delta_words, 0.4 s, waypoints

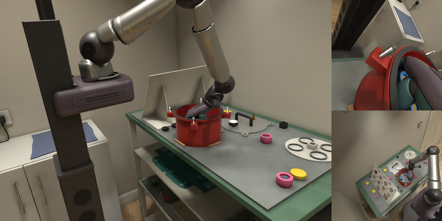R 96 413 874, 3 99 10, -97 0 26, 38, tips 15 19 124, 24 72 125, 6 71 125, -10 43 56, -22 42 51. Base. Camera 471, -3 33 94, 100 8 0

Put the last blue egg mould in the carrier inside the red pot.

R right 1 up 8 cw 1 open 11t500494500i500507500m500507500r500500501l500500500 B500500500
